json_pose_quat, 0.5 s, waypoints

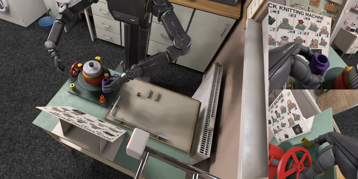R 531 -265 105, -9 95 -30, 95 0 -30, 78, tips 12 -6 104, 20 84 105, 6 85 105, -8 34 55, -18 33 50. L 580 78 180, 2 -82 -57, -100 -3 1, 39, tips 13 -11 105, 20 -61 105, 6 -63 105, -8 -36 47, -19 -35 43. Base. Camera 1046 425 981, -52 -18 -83, -39 92 4
{"right": {"position": [0.531, -0.265, 0.105], "rotation": [0.496, -0.632, -0.502, -0.321], "gripper": 0.078, "thumb": [0.012, -0.006, 0.104], "index": [0.020, 0.084, 0.105], "middle": [0.006, 0.085, 0.105], "ring": [-0.008, 0.034, 0.055], "little": [-0.018, 0.033, 0.050]}, "left": {"position": [0.580, 0.078, 0.180], "rotation": [0.328, 0.638, -0.615, 0.329], "gripper": 0.039, "thumb": [0.013, -0.011, 0.105], "index": [0.020, -0.061, 0.105], "middle": [0.006, -0.063, 0.105], "ring": [-0.008, -0.036, 0.047], "little": [-0.019, -0.035, 0.043]}, "base": [0.000, 0.000, 0.000]}

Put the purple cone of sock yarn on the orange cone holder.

{"right": {"position": [0.531, -0.266, 0.105], "thumb": [0.013, -0.007, 0.104], "ring": [-0.008, 0.033, 0.055]}, "left": {"position": [0.620, 0.058, 0.155], "rotation": [0.329, 0.627, -0.627, 0.325], "gripper": 0.024, "thumb": [0.015, -0.035, 0.100], "index": [0.019, -0.048, 0.102], "middle": [0.005, -0.051, 0.101], "little": [-0.018, -0.036, 0.043]}, "base": [0.000, 0.000, 0.001]}
